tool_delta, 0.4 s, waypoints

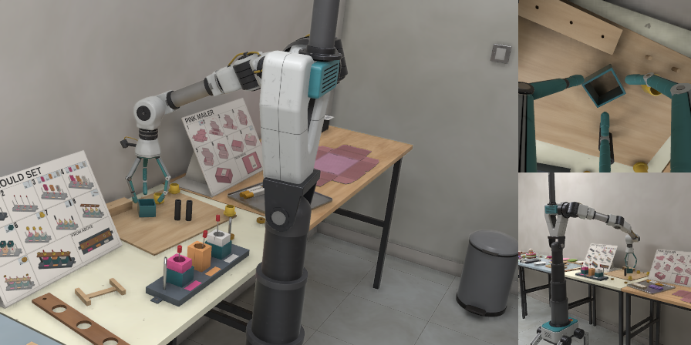R -294 838 1920, 0 100 0, 69 0 72, 73, tips 0 -43 199, 37 22 199, -37 22 199. Base. Camera 1705, 3 35 94, 100 -9 0

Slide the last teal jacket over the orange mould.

R500500524500500501501t500501500i500500500m500500500 B500500500
